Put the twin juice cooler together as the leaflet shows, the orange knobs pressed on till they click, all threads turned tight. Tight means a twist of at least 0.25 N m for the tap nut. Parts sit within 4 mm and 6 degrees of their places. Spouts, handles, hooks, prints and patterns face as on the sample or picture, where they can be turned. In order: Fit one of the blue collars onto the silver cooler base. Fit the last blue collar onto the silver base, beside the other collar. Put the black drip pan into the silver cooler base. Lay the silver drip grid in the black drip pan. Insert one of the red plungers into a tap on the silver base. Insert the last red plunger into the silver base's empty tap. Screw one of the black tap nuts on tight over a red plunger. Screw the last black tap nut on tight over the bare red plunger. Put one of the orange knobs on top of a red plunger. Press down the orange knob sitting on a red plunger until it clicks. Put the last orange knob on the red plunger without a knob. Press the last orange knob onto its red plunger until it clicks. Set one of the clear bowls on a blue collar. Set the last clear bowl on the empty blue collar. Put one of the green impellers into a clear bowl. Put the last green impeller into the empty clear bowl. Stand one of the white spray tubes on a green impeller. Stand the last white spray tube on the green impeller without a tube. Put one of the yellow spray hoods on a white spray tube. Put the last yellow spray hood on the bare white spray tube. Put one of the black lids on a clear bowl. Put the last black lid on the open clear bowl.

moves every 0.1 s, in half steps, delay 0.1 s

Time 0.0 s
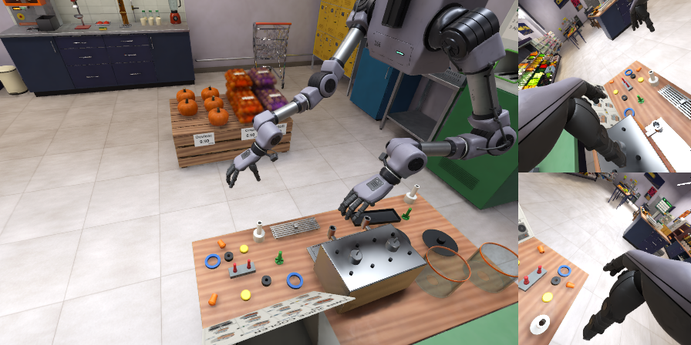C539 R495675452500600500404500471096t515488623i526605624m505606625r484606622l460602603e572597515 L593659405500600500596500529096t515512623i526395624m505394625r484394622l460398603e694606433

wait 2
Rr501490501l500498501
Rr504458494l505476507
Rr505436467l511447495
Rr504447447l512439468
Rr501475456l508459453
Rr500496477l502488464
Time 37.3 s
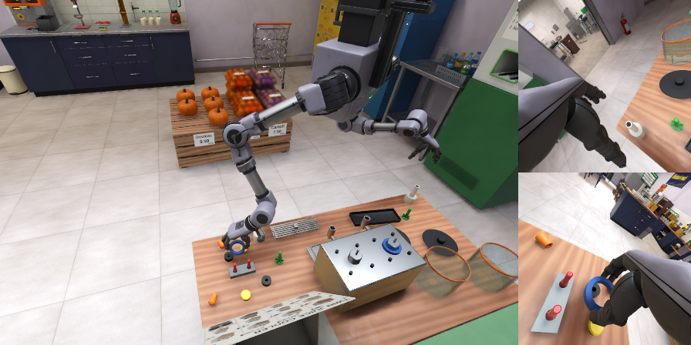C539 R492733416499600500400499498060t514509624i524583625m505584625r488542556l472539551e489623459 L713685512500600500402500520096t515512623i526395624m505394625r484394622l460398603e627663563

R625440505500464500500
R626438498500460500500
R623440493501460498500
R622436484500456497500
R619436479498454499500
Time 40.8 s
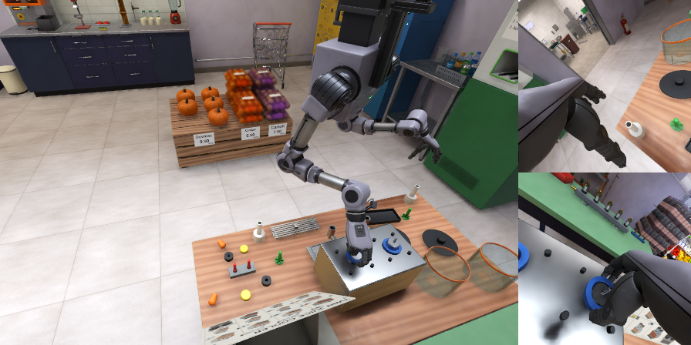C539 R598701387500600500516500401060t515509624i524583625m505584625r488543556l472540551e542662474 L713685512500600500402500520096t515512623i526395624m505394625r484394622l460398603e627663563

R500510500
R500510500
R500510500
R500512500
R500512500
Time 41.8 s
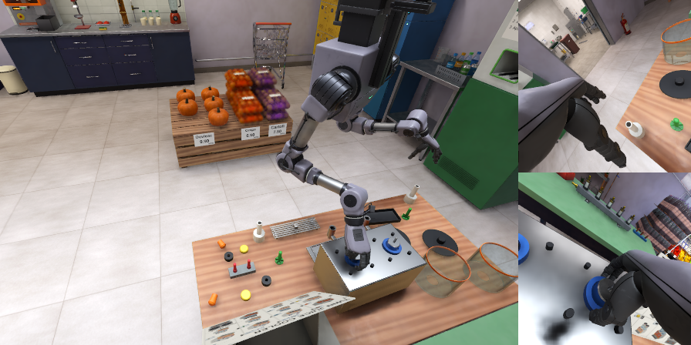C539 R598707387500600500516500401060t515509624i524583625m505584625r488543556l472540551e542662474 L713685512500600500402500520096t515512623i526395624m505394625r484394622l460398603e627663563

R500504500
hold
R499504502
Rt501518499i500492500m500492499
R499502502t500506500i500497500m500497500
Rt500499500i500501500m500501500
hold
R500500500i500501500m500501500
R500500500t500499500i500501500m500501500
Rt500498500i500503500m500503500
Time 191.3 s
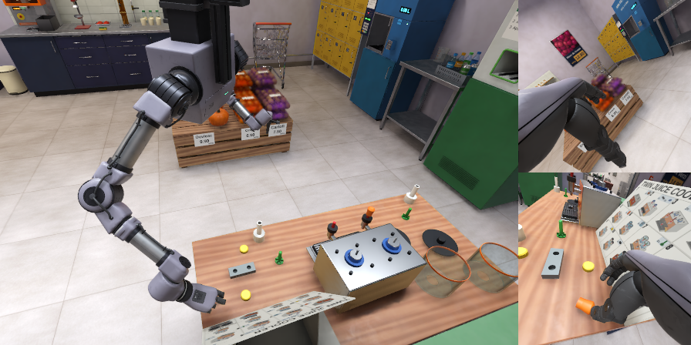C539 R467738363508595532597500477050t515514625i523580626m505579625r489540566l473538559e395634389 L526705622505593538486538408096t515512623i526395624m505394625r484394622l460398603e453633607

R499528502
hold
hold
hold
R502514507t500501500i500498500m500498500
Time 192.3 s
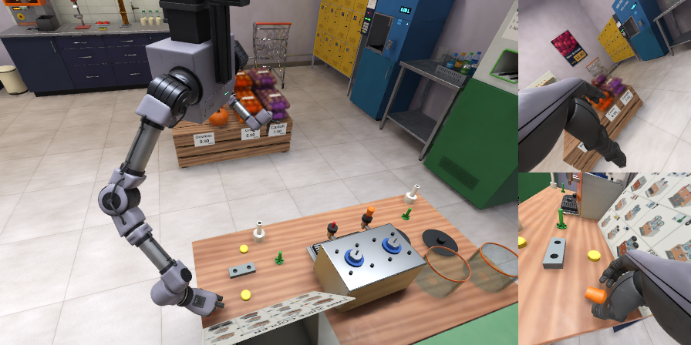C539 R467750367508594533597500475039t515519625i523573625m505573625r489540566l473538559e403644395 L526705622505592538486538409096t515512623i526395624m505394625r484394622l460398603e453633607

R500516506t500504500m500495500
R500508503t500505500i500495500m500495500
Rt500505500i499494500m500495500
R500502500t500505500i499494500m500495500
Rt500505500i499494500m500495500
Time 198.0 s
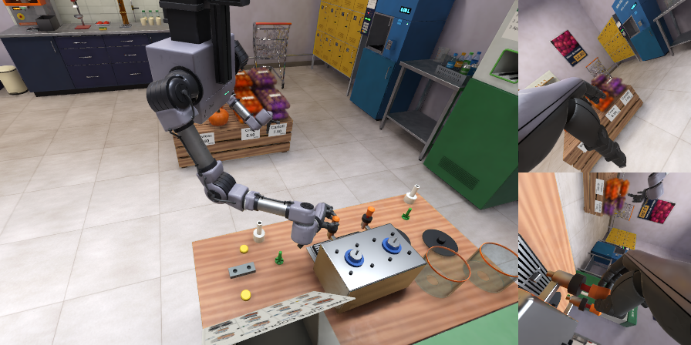C539 R584697422590541514484500599021t514527624i522562626m505564625r488543555l472540551e475658424 L527705621505593538486538408096t515512623i526395624m505394625r484394622l460398603e453633607

R497504500t502509498i500495499m500495499
R497500500t499500500i500500501m500499500
Rt500499500i500501500m500501500
R500500500
Rt500500499i500501499m500501499
R500494500500500503500t500499500i500501500m500501500
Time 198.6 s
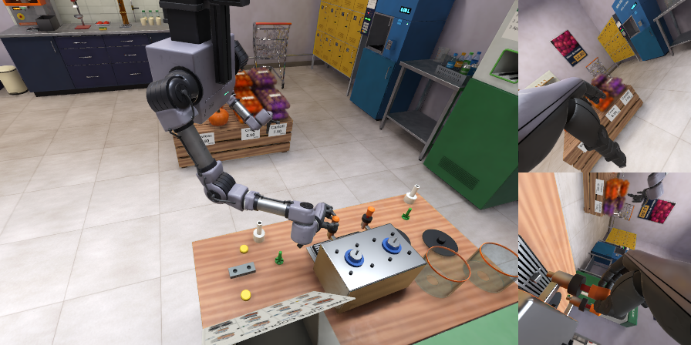C539 R584697422590542514484500599025t514525625i522564626m505566626r488543555l472540551e475658424 L526705621505593538486538408096t515512623i526395624m505394625r484394622l460398603e453633607

R502478501498500514500t500496500i501506500m500505500r500500501
R503460500496500526500t501494500i501509500m500507500r500498505l500499504
R507448498494500532500t501496500m500505500r500498507l501497505
R508452494495500533500t501499500r500498508l501498506
R511466481496500523500i500501500l500499505
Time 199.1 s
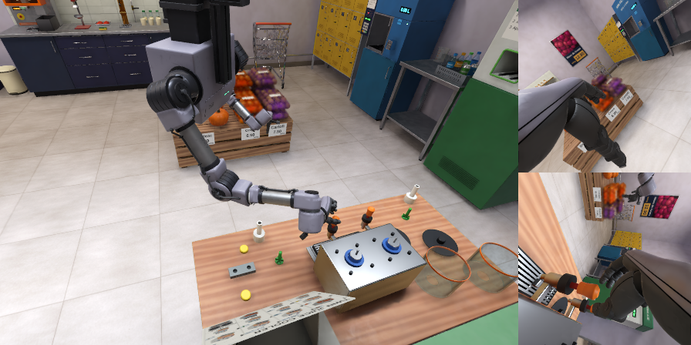C539 R584689422581558513484500599038t515520624i523572626m505572626r489541561l473538555e478657426 L526705622505593538486538409096t515512623i526395624m505394625r484394622l460398603e453633607

R515488468r500500504
R511504472t500501500r500500502l500500502
R507512482l500500501
R502516494500500500500
R500516497
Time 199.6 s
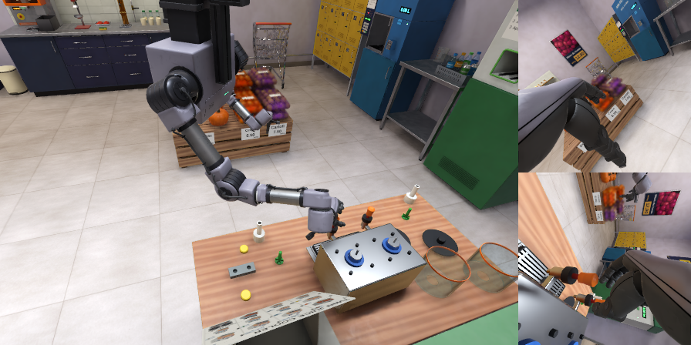C539 R587688416576563512484500599037t515521625i523573626m505572626r489540566l473538559e485653422 L526705622505593538486538408096t515512623i526395624m505394625r484394622l460398603e453633607

R495518496
R493524496
R490528496
R488532495
R487532497i500501500
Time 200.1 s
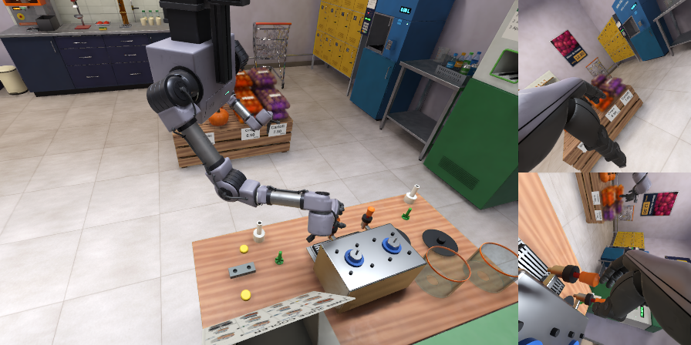C539 R587689416577562513484499599036t515521625i523572625m505572626r489540566l473538559e485652421 L527705621505593538486538408096t515512623i526395624m505394625r484394622l460398603e453633607

R487532497
hold
hold
Ri500501501
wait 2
Lr500502500
Lr502520501l502508504
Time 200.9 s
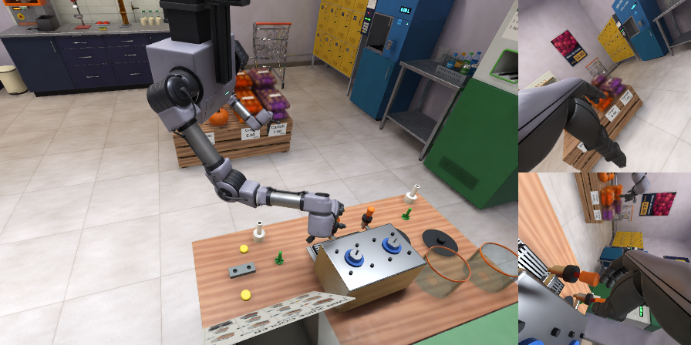C539 R587689416577562514484498599036t515521625i523572625m505572626r489540566l473538559e484653421 L527705621506593538486538408096t515512623i526395624m505394625r484394622l460398603e453633607

Lr504552487l508536505
Ri500501502 Lr505563457l512560485
Lr503544447l511555458
Lr501516458l505529454
Ll501506472
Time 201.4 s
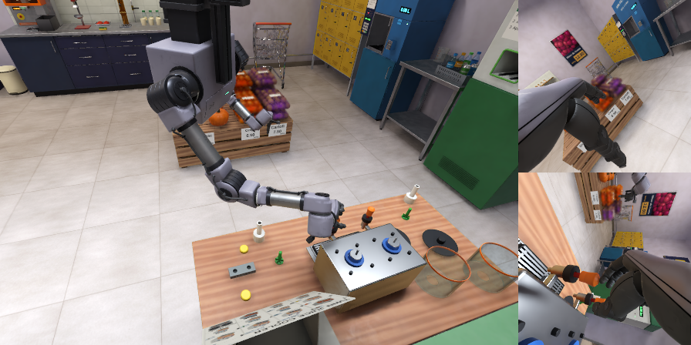C539 R587689416577562514484498599036t515521625i523572626m505572626r489540566l473538559e484653421 L527705621506593538486538408096t515512623i526395624m505394625r489460577l473463580e453633607

Ll500499490
R487528499 Lr500500498l500499496
R487508499i500502500 Ll500499497
R486484498
R475466489
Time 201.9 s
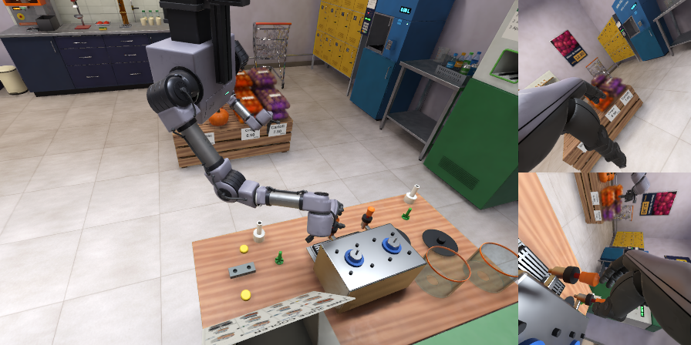C539 R586689416576563513484499599037t515521625i523573626m505572626r489540566l473538559e484653421 L527705621505593538486538408096t515512623i526395624m505394625r489460566l473462560e453633607

R463460476i500500499
R433494461i500499500
R409528450i500499500
R394546445i500499500
R396548446500500500500
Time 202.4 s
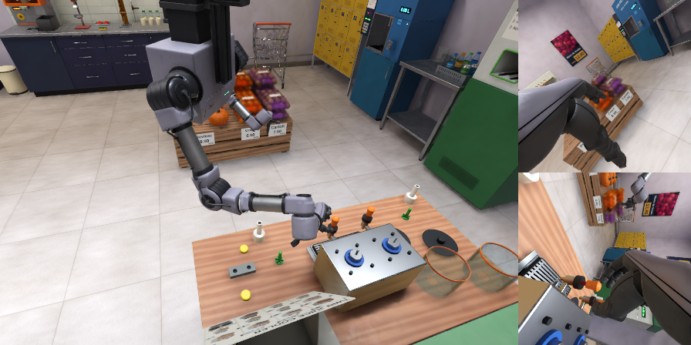C539 R570687407576564512484501599036t515521625i523573626m505572626r489540566l473538559e472657415 L526705622505593537486538408096t515512623i526395624m505394625r489460566l473462560e453632607

R400550450
R397552453
R395552454
R396552455
R399552455
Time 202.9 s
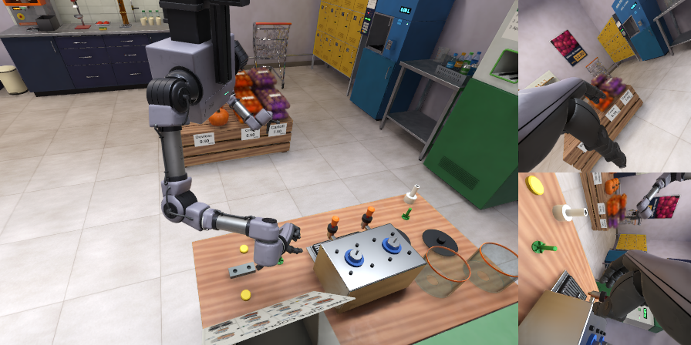C539 R543700394576564512484501599036t515521625i523572625m505572626r489540566l473538559e444658402 L526705621505593537486538408096t515512623i526395624m505394625r489460566l473462560e453632607

R399554452
R402552452
R409546455
R431534467
R452524477
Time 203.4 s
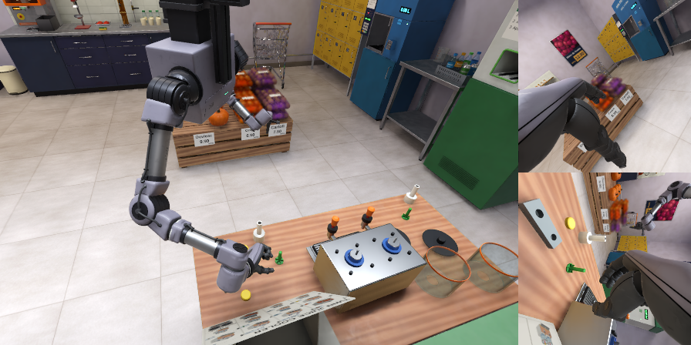C539 R518713382576564512484500599036t515521625i523572625m505572626r489540566l473538559e425651392 L526705622505593537486538408096t515512623i526395624m505394625r489460566l473462560e453632607

R478512489
hold
hold
hold
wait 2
B501503495
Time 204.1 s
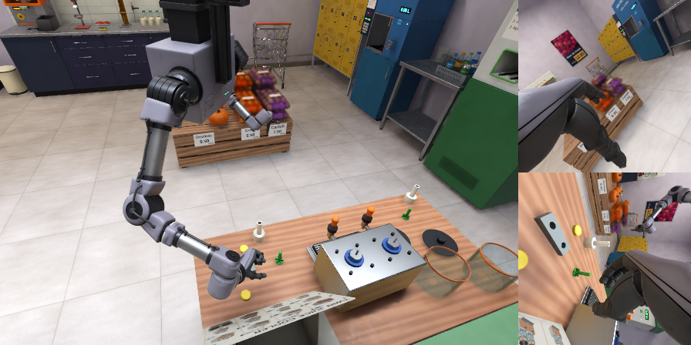C539 R513715380576564512484500599036t515521625i523572625m505572626r489540566l473538559e421649390 L526705622505593538486538408096t515512623i526395624m505394625r489460566l473462560e453633607

B503507486
B506512476
B508518466
B510523456
B513527447
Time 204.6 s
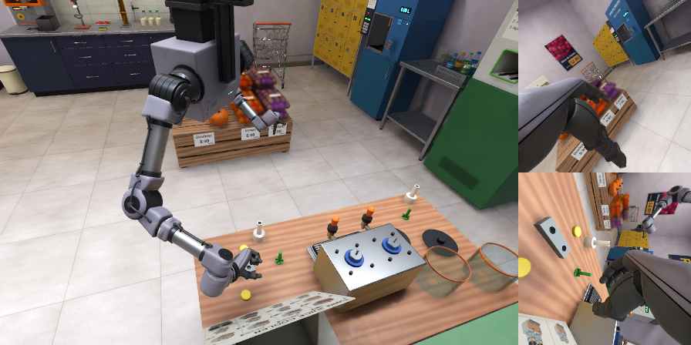C539 R509715379577564506492501600036t515521625i523572625m505572626r489540566l473538559e419649395 L541705619508593537479538410096t515512623i526395624m505394625r489460566l473462560e463633610

B515531438
B517534433
B518537426
B519538423
B520540419
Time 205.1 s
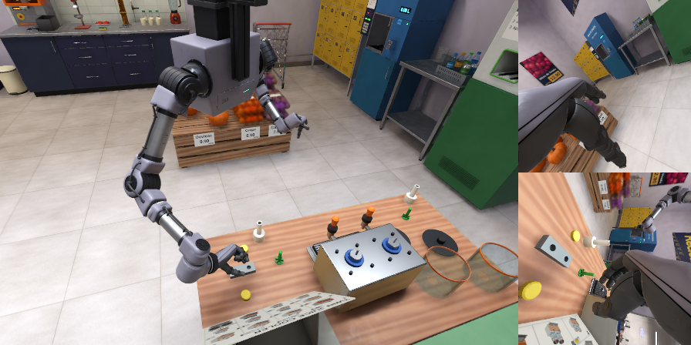C539 R494715382576564487516500599036t515521625i523572625m505572626r489540566l473538559e411649417 L582705607517592534458538417096t515512623i526395624m505394625r489460566l473462560e503633616

B521541418
B521541418
B521541417
B520540419
B520539420
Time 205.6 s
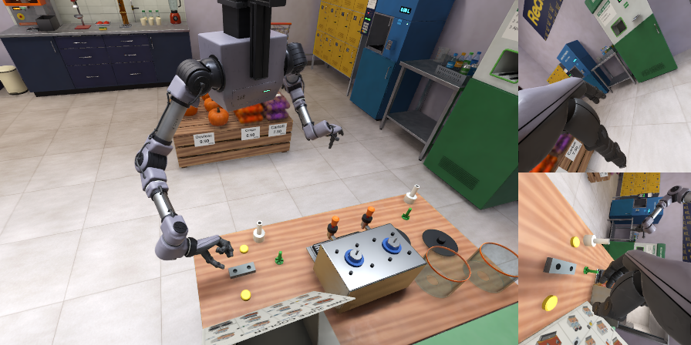C539 R478715388569564465544500590036t515521625i523572625m505572626r489540566l473538559e408649447 L629705578526592528436538433096t515512623i526395624m505394625r489460566l473462560e555633610

B519537425
B517534433
B515531439
B513527446
B510523455
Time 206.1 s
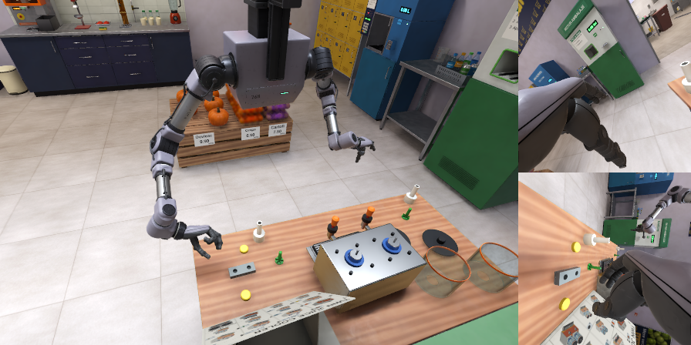C539 R466715398558564449566500576036t515521625i523572625m505572626r489540566l473538559e414649473 L659705543532592520421538452096t515512623i526395624m505394625r489460566l473462560e598633592

B508518465
B506512475
B503508484
B501504493
B498503494
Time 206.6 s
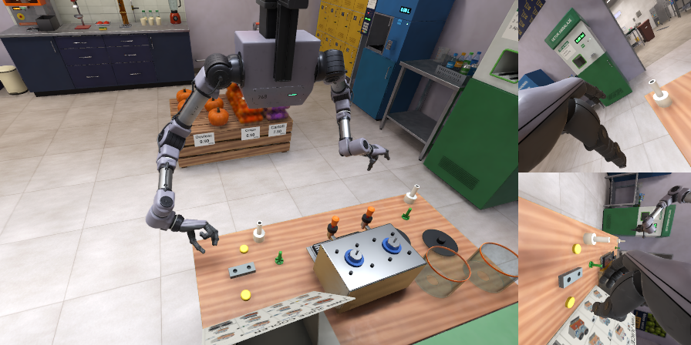C539 R462715402553564443573501568036t515521625i523572625m505572626r489540566l473538559e418649484 L669705527534593517417538460096t515512623i526395624m505394625r489460566l473462560e615633580

B495507485
B492512474
B489518463
B487523454
B485527446
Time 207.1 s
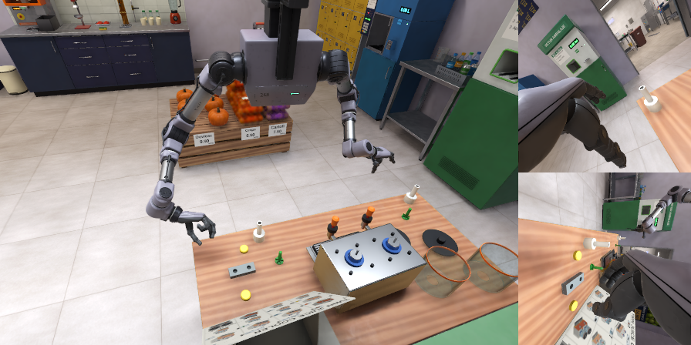C539 R457715413548564439578500562036t515521625i523572625m505572626r489540566l473538559e420649495 L674705520535592514414538467096t515512623i526395624m505394625r489460566l473462560e623633578

B483531437
B481534431
B480537426
B479539421
B478541417
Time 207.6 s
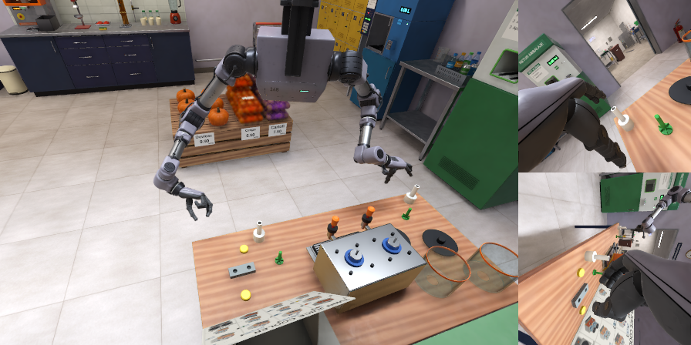C539 R448715444532564430591500542036t515521625i523572625m505572626r489540566l473538559e432649530 L685705496538592505408538489096t515512623i526395624m505394625r489460566l473462560e648633565

B478541416
B478542416
B478541418
B478540419
B480538423
